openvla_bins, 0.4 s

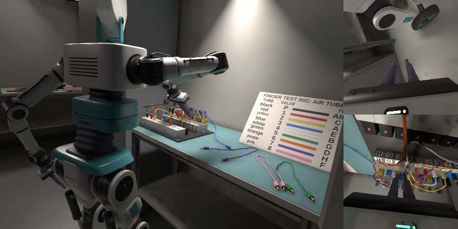R 103 -9 1240, 48 63 61, -66 -19 73, 12. L -622 413 1207, 37 78 50, -74 58 -36, 30. Base. Camera 1207, 5 -98 -21

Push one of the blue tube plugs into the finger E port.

118 135 133 129 129 127 1 128 128 128 128 128 128 59 128 128 128
